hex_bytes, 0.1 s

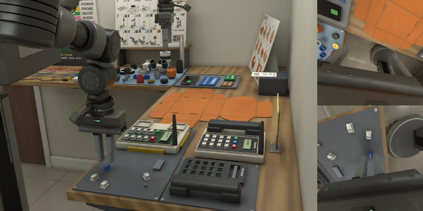R -152 400 816, 0 100 0, -96 0 30, 17. L 26 211 1456, 0 100 0, -15 0 -99, 110. Base. Camera 1240, -1 31 95, 100 5 0

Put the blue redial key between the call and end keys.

7FB80984F800800800D7C800800800800800800000800800800
